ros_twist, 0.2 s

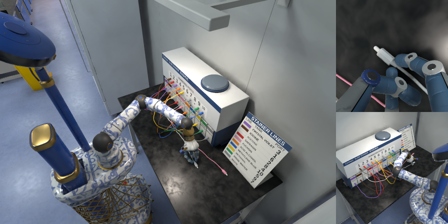R 511 -263 861, -5 -50 -87, 10 86 -50, 21, tips 0 28 102, 12 7 147, -12 7 146. Base. Camera 114 -739 1892, 31 64 -70, 88 -47 -3

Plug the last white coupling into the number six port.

twist: {linear: {x: -0.002, y: -0.002, z: -0.027}, angular: {x: 0.00, y: 0.00, z: 0.00}}
gripper: {position: 0.021}
thumb: {thumb_x: 0.000, thumb_y: 0.000, thumb_z: 0.000}
index: {index_x: 0.000, index_y: 0.000, index_z: 0.000}
middle: {middle_x: 0.000, middle_y: 0.000, middle_z: 0.000}
cmd_vel: {linear: {x: 0.000, y: 0.000}, angular: {z: 0.00}}
